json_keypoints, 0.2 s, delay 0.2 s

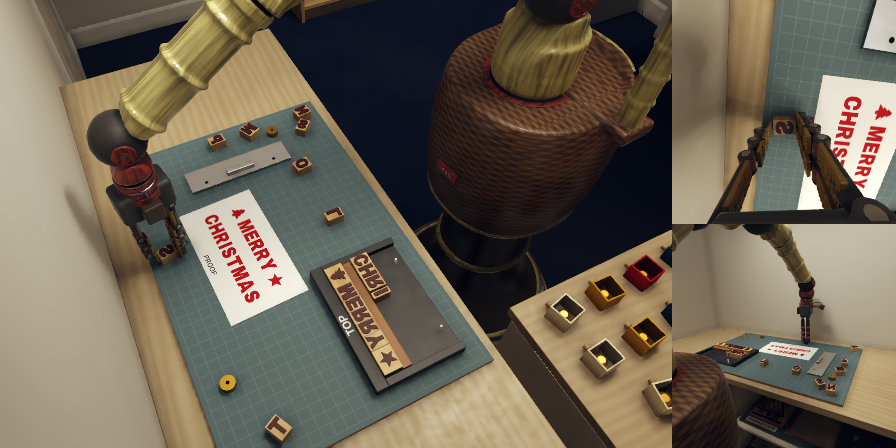R 793 -90 44, 0 -1 -100, -99 -12 0, 37. Base. Camera 821 562 887, -31 -51 -80, -86 52 0
{"arm": {"points": [792.2, -89.7, 164.4, 821.2, -87.0, 44.5, 764.3, -93.7, 44.3]}, "base": [0.0, 0.0, 0.000]}

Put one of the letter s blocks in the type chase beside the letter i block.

{"arm": {"points": [792.0, -90.0, 163.6, 816.8, -87.8, 43.7, 768.5, -93.5, 43.5]}, "base": [0.1, 0.1, 0.000]}
